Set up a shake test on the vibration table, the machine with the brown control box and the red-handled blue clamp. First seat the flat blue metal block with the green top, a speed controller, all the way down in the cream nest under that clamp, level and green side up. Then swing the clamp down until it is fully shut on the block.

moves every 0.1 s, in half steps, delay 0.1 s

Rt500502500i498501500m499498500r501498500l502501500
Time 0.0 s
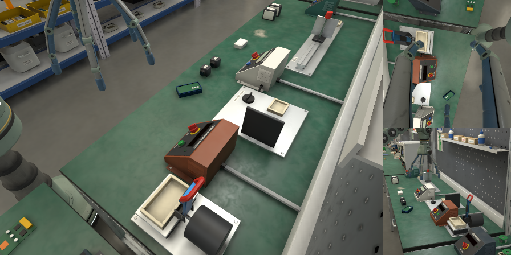C549 R452562357500600500483500598183t500400692i595469692m559581692r441581692l405469692e401486363

Rt500499499i495502501m497496501r503496501l505502501
Rt500520506i482506505m488484505r512484505l518506505
Rt500521507i482506505m488484505r512484505l518506505
Rt500521506i485505503m488484504r512484504l515505503
Rt500524504i491503501m488484503r512484503l509503501
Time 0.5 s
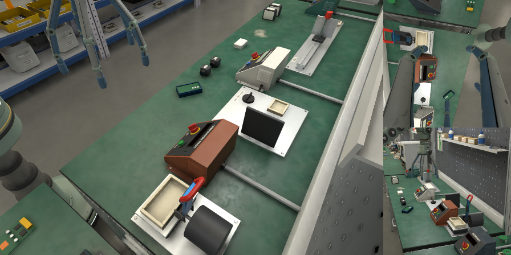C549 R452562357500600500483500598147t500420698i577475696m547564696r453564696l423475696e401486363

Rt500525502i493502500m488484502r512484502l507502500
Rt500528500i494502499m488484501r512484501l506502499
Rt500529497i494502499m488484500r512484500l506502499
Rt500529495i494502499m489484499r511484499l506502499
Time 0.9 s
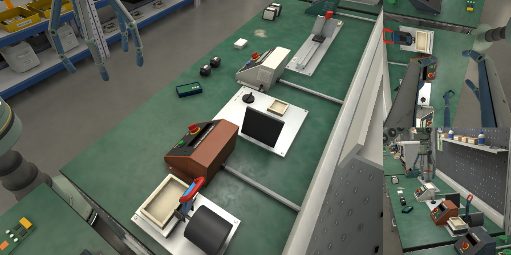C549 R452562357500600500483500598091t500454700i567478696m532544699r468544699l433478696e401486363

Rt500528493i493502499m491488498r509488498l507502499
Rt500527491i493502499m494492498r506492498l507502499
Rt500526489i494502499m496494498r504494498l506502499
Rt500525487i494502498m496495497r504495497l506502498
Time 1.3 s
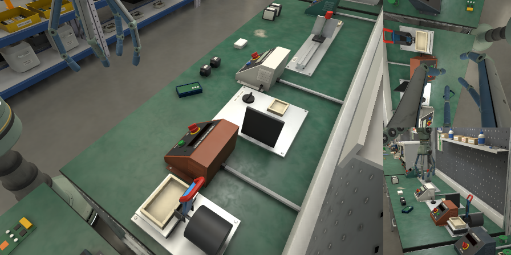C549 R452562357500600500483500598039t500493690i558481695m521529697r479529697l442481695e401486363

R500502500t500524485i494502498m497495497r503495497l506502498
R500508500t500522483i494502498m497496497r503496497l506502498e500508500
R500522500t500519483i495501498m497496497r503496497l505501498e500524500
R500538500t500515487i497501499l503501499e500538500
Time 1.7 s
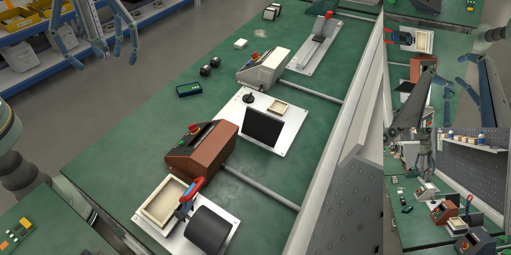C549 R452563357500600500483500598041t500526669i550484692m516522693r484522693l450484692e401488363

R500548500e500542500
R500552500t500504491e499542502
R500550500t500496501e499542502
R500544500t500495502e500542500
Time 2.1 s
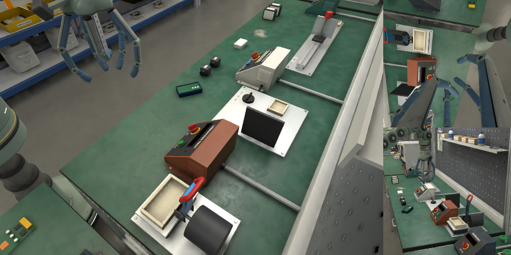C549 R452573357500600500483500598046t500538656i548484691m514520691r486520691l452484691e401497363

R500540500t500496501e498540499
R500540500t500498499e498540499
R500540500t500499499e500540500
R500538500t500500498e500540500
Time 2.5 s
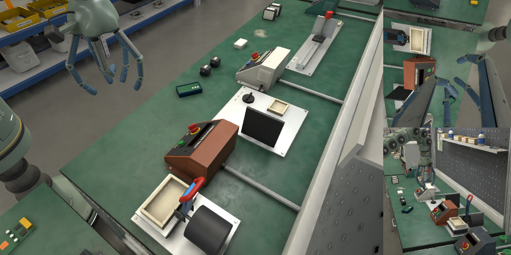C549 R452582357500600500483500598042t500532658i548484691m514520691r486520691l452484691e401505363

R500538500e500540500
R500540500t500501498e500540500
R500534500t500501498e500540500
R500520500e500532500
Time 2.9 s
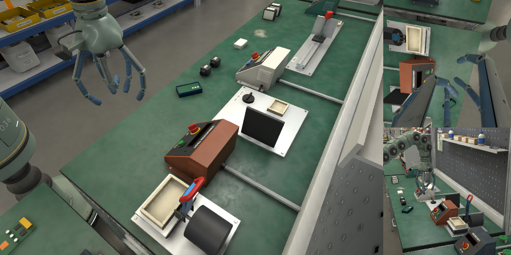C549 R452590357500600500483500598043t500533656i548484691m514520691r486520691l452484691e401514363

Rt500500498e500516500
hold
R500500500t500500498
hold
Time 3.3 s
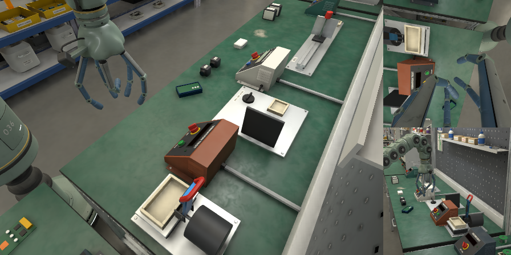C549 R452592357500600500483500598043t500533653i548484691m514520691r486520691l452484691e401516363

Rt500500498
R500502503
R505506512t500500498
R512512529501504496500
R522520552503514490500t500500498
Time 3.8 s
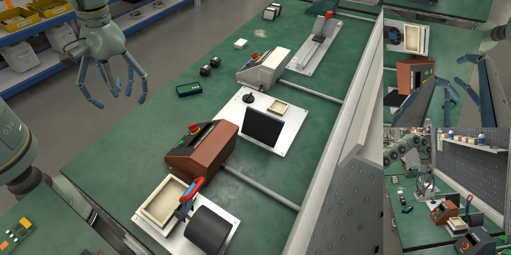C549 R453593360501600500484500599043t500533650i548484691m514520691r486520691l452484691e401516365

R527526570507522485500
R531530578510528482500
R531530578510534482500t500500499
R528528578510536482500t500499499
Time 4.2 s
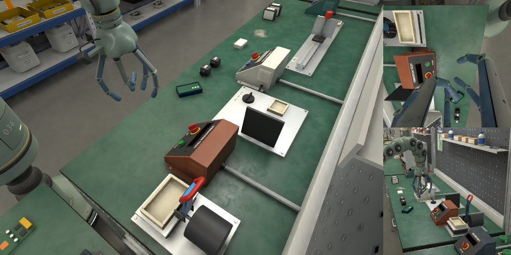C549 R459598374511599504500496600043t500533649i548484691m514520691r486520691l452484691e400514371

R531528578513534482500t500500498
R532528577515534482500t500503496
R532528577515534482500t500503495
R531530578516534484500t500502496
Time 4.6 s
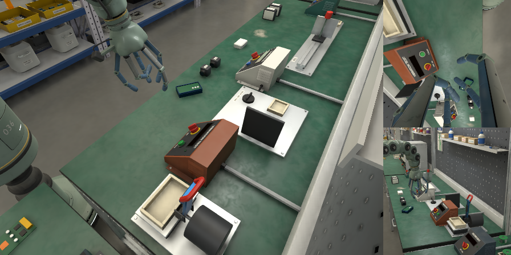C549 R467605392525596509526484595044t500535644i548484691m514520691r486520691l452484691e397515382

R532530577517534483500t500501497
R531532575518532484500t500501497
R531530575518532484500
R529530577521532484500t500500497
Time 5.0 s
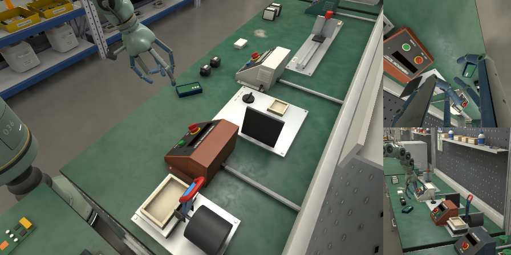C549 R475611409538592513545469584045t500537640i548484691m514520691r486520691l452484691e397519391

R531532575523532485500
R531530575523530485500t500500497
R532530577523530485500
R533530579523530488500t500500497
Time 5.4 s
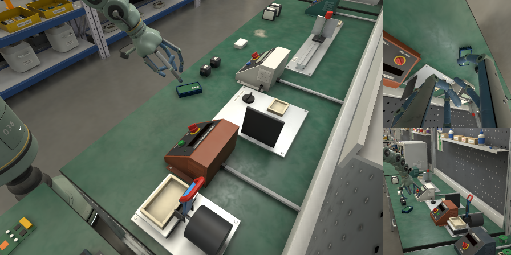C549 R482618425549585517559453566045t500536637i548484691m514520691r486520691l452484691e398526400

R535532579525532492500
R538540582525532498500t500500497
R537548581524532502500
R535562574522530502500t500500497
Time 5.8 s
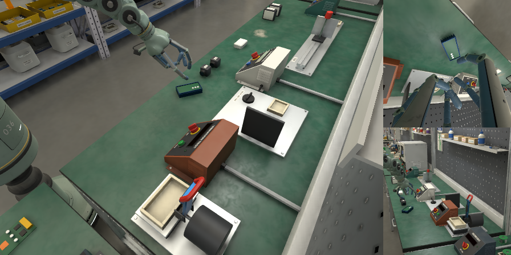C549 R489626442554582519571444542045t500536633i548484691m514520691r486520691l452484691e403539409

R530574564519526503500
R521578546513516500500t500500497
R512574526507508498500
R505556509t500500497
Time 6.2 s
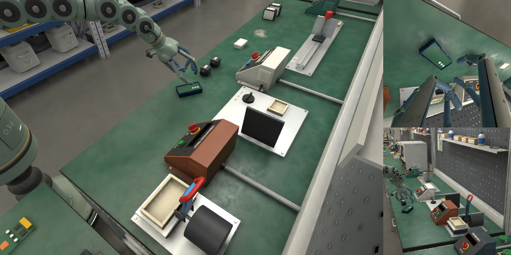C549 R494639451554582519577443528045t500536630i548484691m514520691r486520691l452484691e407554415

R502534501501500498500
R500516500t500500498
R501506498t500500498
hold
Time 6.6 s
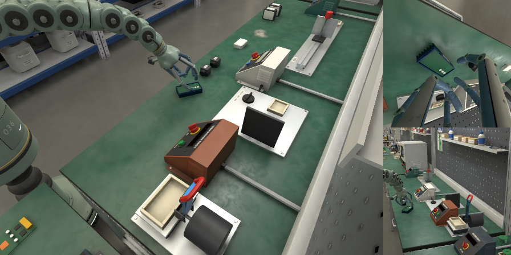C549 R494645452555582519577442527045t500536628i548484691m514520691r486520691l452484691e408561416

Rt500499499
Rt500499499
R498504499
R498514496
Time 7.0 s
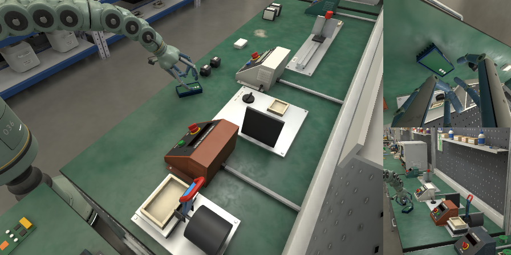C549 R494646452555581519577442527044t500535626i548484691m514520691r486520691l452484691e408561416

R497526495t500500499
R497534495
R498532496
R498526499t500499499
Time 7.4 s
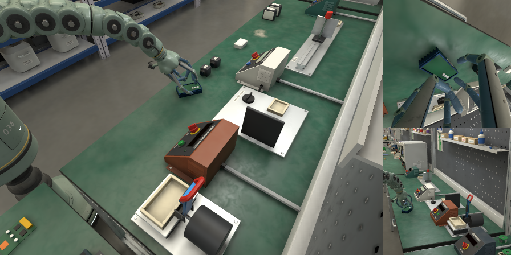C549 R494652451554582519577442527044t500535625i548484691m514520691r486520691l452484691e408565415

R500516500
hold
hold
hold
Rt500500499i489504501l511504501
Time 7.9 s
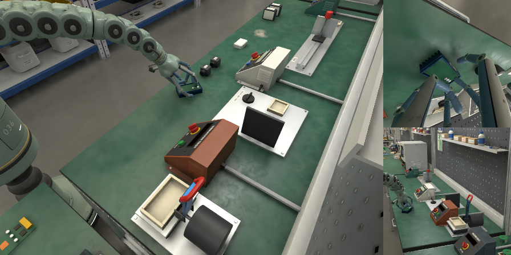C549 R494654451555582519577442527044t500534624i548484691m514520691r486520691l452484691e408567415

Ri492503502l508503502
Rt500499499i491503502l509503502
Ri490503501l510503501
Ri489504500l511504500
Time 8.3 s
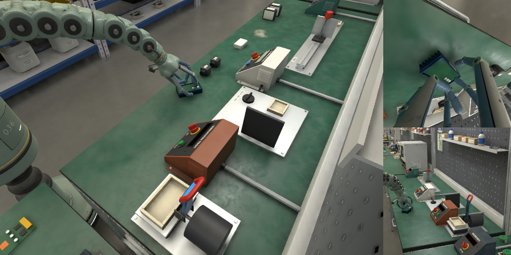C549 R494654451555582519577442527043t500534623i538488694m514520691r486520691l462488694e408567415

Rt500500499i488504499l512504499
Ri488504499l512504499
Rt500499499i487504498l513504498
hold
Rt500499499i488504498
hold
Rt500499499
hold
R500494497
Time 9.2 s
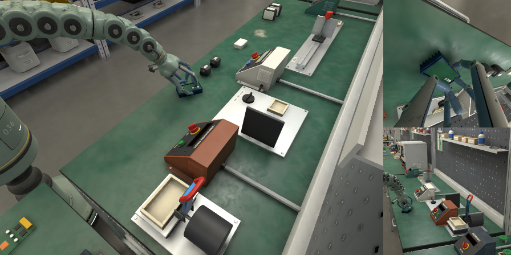C549 R494654451555582519577442527042t500531620i532490695m514520691r486520691l468489695e408566415

R500482494
R493468481500496500500
R483458457500488500500
R474464434500478500500
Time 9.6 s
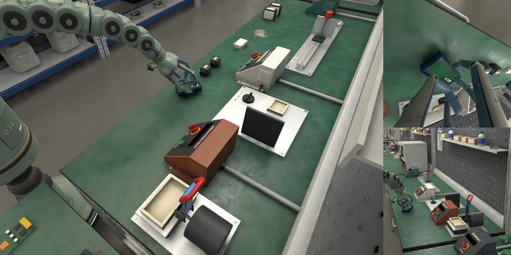C549 R492649447554581521576442530042t500531620i532490695m515520691r486520691l468490695e407559411

R472480424500468500500
R470496420500464503500e498484397
R473498423500462503500e499496395
R472498424500462503500
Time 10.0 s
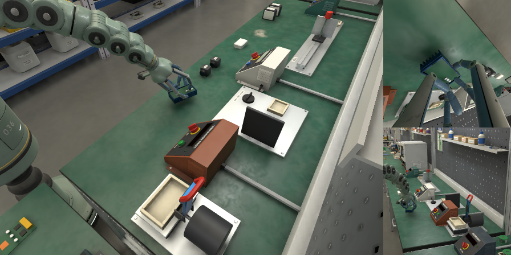C549 R486646431549581532566442547042t500531620i532490695m515520691r486520691l468490695e406553392

R471500423503462503500
R469500425503460503500
R471504426503462503500
R474508431504468501500
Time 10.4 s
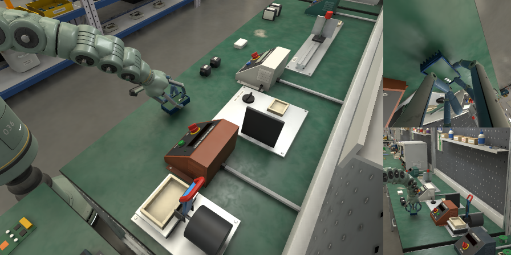C549 R479646416538582543552443563042t500531620i532490695m515520691r486520691l468490695e405558370

R475524445504480501500
R484526463503490500500
R490524478
R495520488
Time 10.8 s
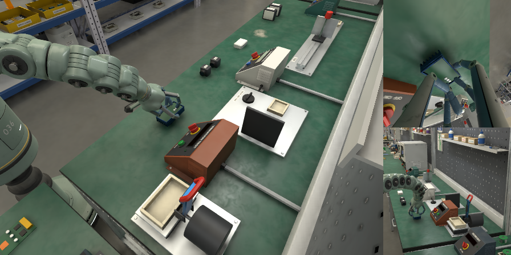C549 R475651408534581547546442567042t500531620i532490695m514520691r486520691l468490695e403564359

R496518492
R498512496
hold
hold
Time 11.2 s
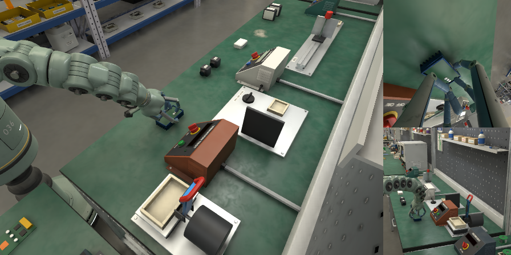C549 R475654407533581548547442567042t500531620i532490695m514520691r486520691l468490695e404566358

Rt500504504i511496500m496495500r504495500l491497500
Ri518494502l482494502
Rt500503504i518494502l482494502
R500502500t500501502i519494500l481494500
Rt500501502i512496498l487496498
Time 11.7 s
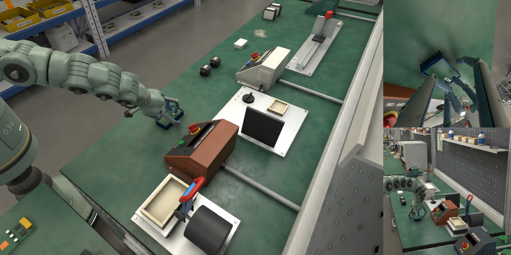C549 R475654407533581548547442567036t500535625i550484697m511515691r489515691l450484697e404566358

Ri509497497l489497497
Ri508497497l490497497
Rt500500501i510497497l489497497
Ri509497497
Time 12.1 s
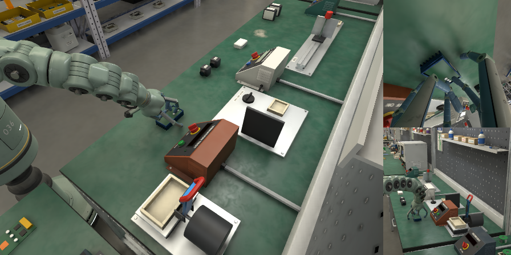C549 R475654407533581548547442567036t500536627i564479694m511515691r489515691l435479693e404566358

hold
hold
R500486500
R500468500499502502500
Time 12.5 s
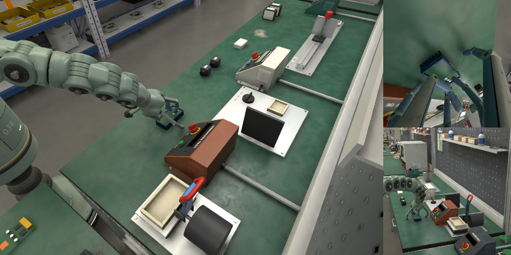C549 R475654407533581548547442567036t500536627i571477691m511515691r489515691l429477692e403565358

R500454500495510503500
R500452506492518506500
R502466507489526509500
R505486507488532511500
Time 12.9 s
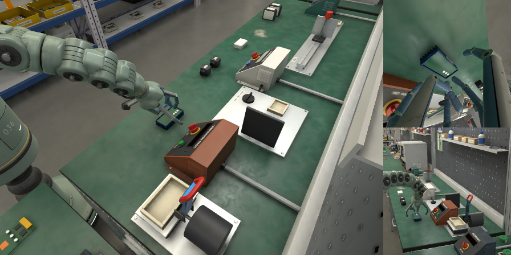C549 R475645407535584542554446564036t500536627i571477691m511515691r489515691l429477692e402553365

R506498505487536513500
R506498505490536512500
R503500505490538512500
R503500503491538511500
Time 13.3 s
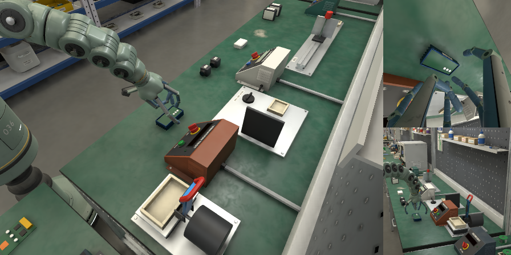C549 R476645407536589529571454553036t500536628i571477691m511515691r489515691l429477692e404547376

R502502504492538509500
R502502501492538509500
R503502503494538508500
R503502500496540507500
